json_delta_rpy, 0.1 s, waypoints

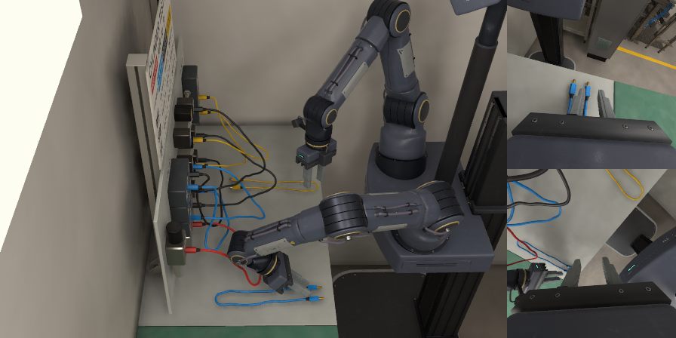R 358 46 215, 2 14 -99, -77 -63 -10, 40. L 393 296 59, -74 10 -66, -5 98 21, 23. Base. Camera 554 1254 1466, -2 -71 -71, -100 2 0

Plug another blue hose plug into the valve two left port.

{"right": {"position": {"x": 0.1, "y": 0.0, "z": 0.0}}, "left": {"position": {"x": -17.6, "y": -0.6, "z": -30.8}, "rotation": {"roll": 0.0, "pitch": 0.1, "yaw": 0.0}}, "base": {"forward": -0.1, "left": 0.0, "turn_left": 0.0}}
